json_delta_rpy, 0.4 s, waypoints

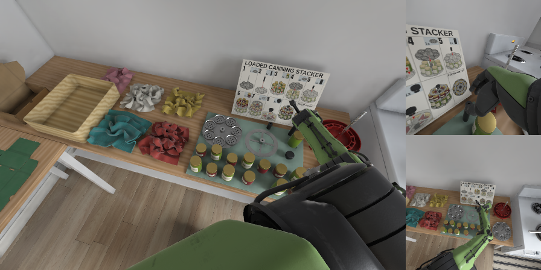R 408 -684 143, 39 -15 -91, -16 -98 9, 33, tips 15 23 125, 24 71 125, 6 71 125, -10 41 66. Base. Head -25 57. Camera 113 -30 853, 49 -23 -84, -42 -91 0

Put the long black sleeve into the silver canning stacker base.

{"arm": {"position": {"x": 0.3, "y": -7.3, "z": -51.6}, "rotation": {"roll": -0.1, "pitch": -0.4, "yaw": 10.4}, "grip": 0.36, "thumb": {"thumb_x": -0.4, "thumb_y": -0.1, "thumb_z": -0.5}, "index": {"index_x": 0.0, "index_y": 0.2, "index_z": 0.0}, "middle": {"middle_x": 0.0, "middle_y": 0.2, "middle_z": 0.1}, "ring": {"ring_x": 0.0, "ring_y": -0.6, "ring_z": -0.6}}, "base": {"forward": -0.1, "left": 0.0, "turn_left": 0.0}}
